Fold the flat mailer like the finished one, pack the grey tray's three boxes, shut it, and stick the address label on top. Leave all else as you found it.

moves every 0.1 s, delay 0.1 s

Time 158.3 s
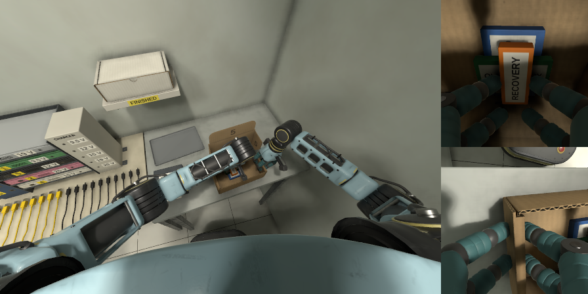C557 R546655325480598494408479468006t519489631i519511632m481513631r481491630e602595266 L513655327489596527407500463025t518521631i519480631m481486629r481515629e454598271 E493557

Rt500496500i500504500m500504500r500496500 Lt500504500i500496500m500495500r500505500
Rt500490500i500512499m500511500r500489500 Lt500507500i500492501m500489501r500510501
Rt500486500i500516499m500514500r500485500 Lm500489501r500510501
Rt500490500i500511499m500509500r500488500 Lt500503500i500495500m500491501r500508501
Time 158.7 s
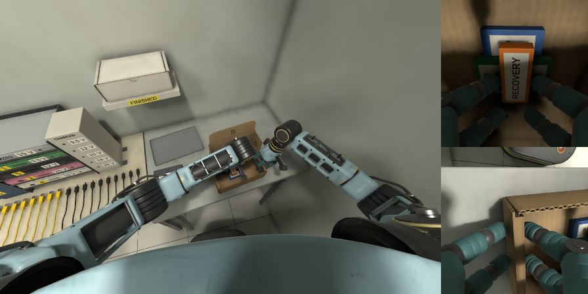C557 R546655325480598494408479468024t519480631i519520632m481521631r481482631e602595266 L513655327489596527407500463037t518528631i519474631m481478630r481523630e454598271 E493557

Ri500505500 Lr500505501
Lm500497501r500503501
Rm500499500
L499492499
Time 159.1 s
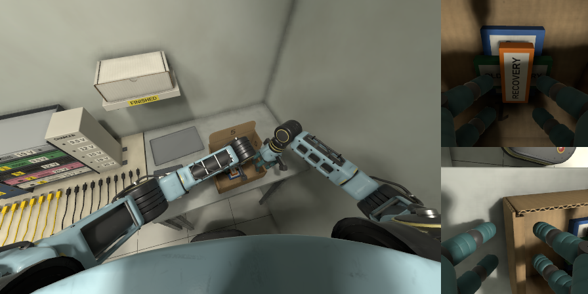C557 R546655325480598494408479468035t519475631i519525631m481526631r481475631e602595266 L513655327489596527407500463040t518528631i519472631m481472631r481527631e454598271 E493557

L499478499m500499500r500501500
R500494499500499500500 L501467491497500499500
R500484498500498499500 L505463476492500497500
R501475498500497499500 L503466463490501491500
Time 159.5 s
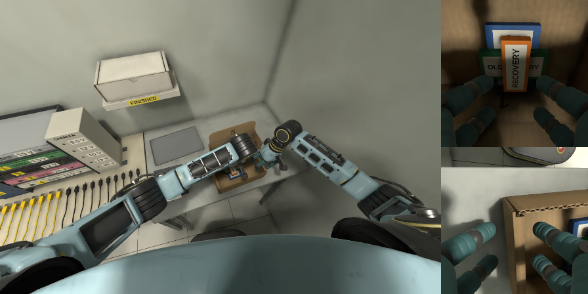C557 R546653325480598494408479467035t519475631i519525631m481525631r481475631e602595266 L513648325490596525407500463040t518528631i519472631m481472631r481528631e453598272 E493557

R501469498500496499500 L494470455492502484500e465517484
R502467499499496500500 L479475455498504475500
R504466500 L463480458505505468500
R505472501 L461485466508505470500
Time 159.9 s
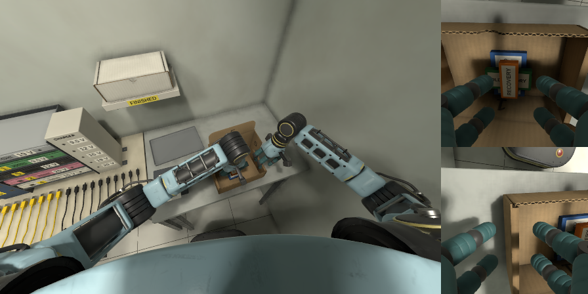C557 R547644325480598492409479464035t519475631i519525631m481525631r481475631e604592268 L510640312511597521408518465040t518528631i519472631m481471631r481528631e438604265 E493557

R504481501 L471489477507504479500
hold
hold
hold
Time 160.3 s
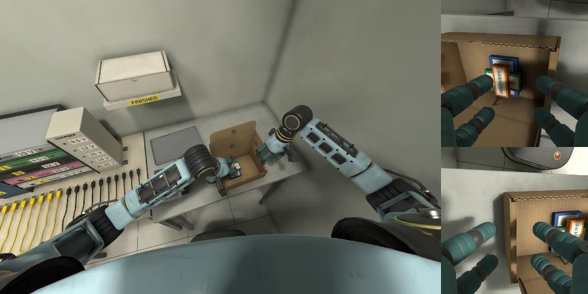C557 R549639325480598492409479464035t519475631i519525631m481525631r481475631e606591269 L504637307529592526412537470040t518528631i519472631m481471631r481528631e425607256 E493557

hold
hold
L498500498 B496499503
B485497512
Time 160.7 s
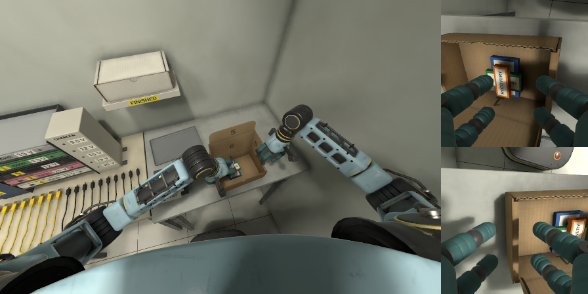C557 R549640325480598492409479464035t519475631i519525631m481525631r481475631e605591268 L504637307530592526412537470040t518528631i519472631m481471631r481528631e424607255 E493557

B470494525
B455491536
B446488544
B442487546
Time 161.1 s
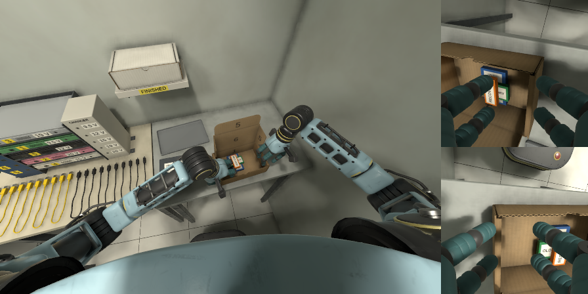C557 R549639324481598492409479464035t519475631i519525631m481525631r481475631e606590267 L504637306529592526412537470040t518528631i519472631m481471631r481528631e425607254 E493557

B445488544
B454491537
B468493527
B485497513
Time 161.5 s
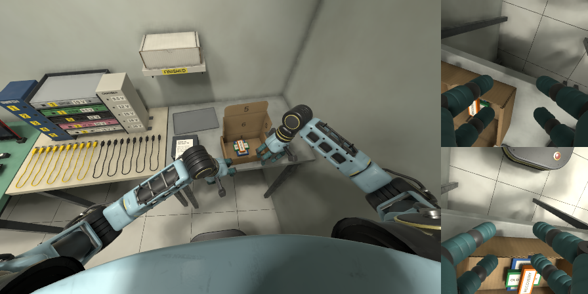C557 R549639326480598492409479464035t519475631i519525631m481525631r481475631e605591271 L504637308529592526412537470040t518528631i519472631m481471631r481528631e424607257 E493557

hold
hold
hold
hold
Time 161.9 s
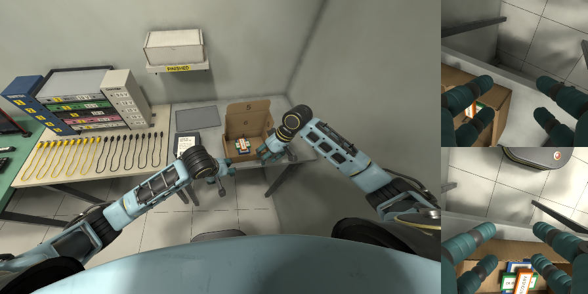C557 R549640325480598491409479464035t519475631i519525631m481525631r481475631e605591268 L504638307529592526412537470040t518528631i519472631m481471631r481528631e424607254 E493557

hold
hold
hold
hold
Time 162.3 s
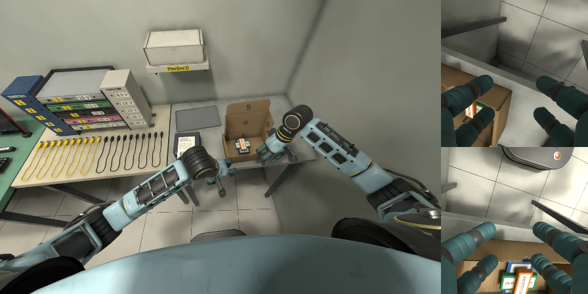C557 R549639326480598492409479464035t519475631i519525631m481525631r481475631e605591269 L504637307529592526412537470040t518528631i519472631m481471631r481528631e424607255 E493557

hold
hold
hold
R499480509506489497500t500505500i500494500m500494500r500504501 L498503515499503496500t500499500i500502500m500502500r500498500
